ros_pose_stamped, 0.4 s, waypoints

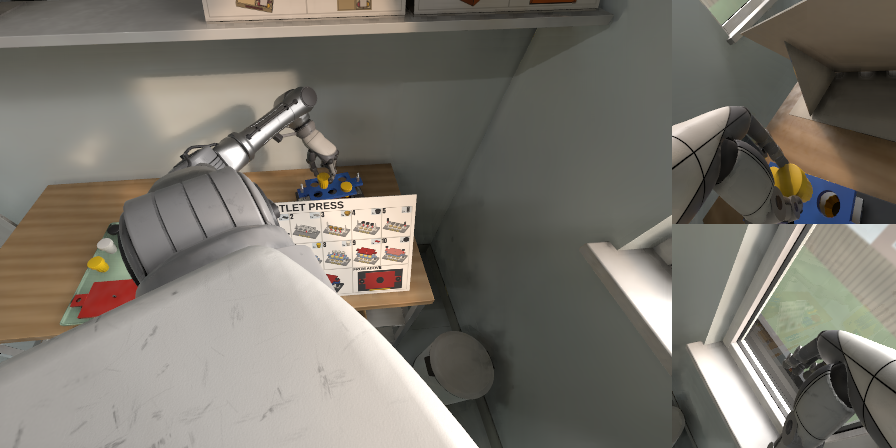R 544 -240 679, 0 0 -100, 100 0 0, 104, tips 9 -10 133, 25 112 135, 7 113 135, -11 113 131. L 419 655 160, 0 0 -100, -52 86 0, 22, tips 14 -23 134, 16 -74 135, 7 -48 67, -11 -47 60. Base. Head 58 53. Camera 94 65 789, 32 51 -80, 84 -54 0
right_pose: {position: {x: 0.5443, y: -0.2397, z: 0.6789}, orientation: {x: -0.707, y: -0.707, z: 0.001, w: 0.000}}
right_gripper: {position: 0.1037}
right_thumb: {thumb_x: 0.0088, thumb_y: -0.0099, thumb_z: 0.1331}
right_index: {index_x: 0.0249, index_y: 0.1123, index_z: 0.1349}
right_middle: {middle_x: 0.0065, middle_y: 0.1127, middle_z: 0.1353}
right_ring: {ring_x: -0.0114, ring_y: 0.1131, ring_z: 0.1313}
left_pose: {position: {x: 0.4186, y: 0.6550, z: 0.1602}, orientation: {x: 0.268, y: -0.964, z: -0.002, w: 0.002}}
left_gripper: {position: 0.0218}
left_thumb: {thumb_x: 0.0141, thumb_y: -0.0233, thumb_z: 0.1338}
left_index: {index_x: 0.0162, index_y: -0.0742, index_z: 0.1354}
left_middle: {middle_x: 0.0071, middle_y: -0.0484, middle_z: 0.0675}
left_ring: {ring_x: -0.0106, ring_y: -0.0466, ring_z: 0.0604}
base: {forward: 0.0000, left: 0.0000, turn_left: 0.000}
head: {pan: 1.006, tilt: 0.921}

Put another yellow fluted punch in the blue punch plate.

right_pose: {position: {x: 0.5442, y: -0.2399, z: 0.6788}, orientation: {x: -0.707, y: -0.707, z: 0.000, w: 0.001}}
right_ring: {ring_x: -0.0114, ring_y: 0.1130, ring_z: 0.1314}
left_pose: {position: {x: 0.4477, y: 0.6493, z: 0.1093}, orientation: {x: 0.234, y: -0.972, z: -0.001, w: 0.002}}
left_gripper: {position: 0.0066}
left_thumb: {thumb_x: 0.0141, thumb_y: -0.0273, thumb_z: 0.1328}
left_index: {index_x: 0.0162, index_y: -0.0702, index_z: 0.1345}
left_middle: {middle_x: 0.0071, middle_y: -0.0484, middle_z: 0.0674}
left_ring: {ring_x: -0.0106, ring_y: -0.0467, ring_z: 0.0604}
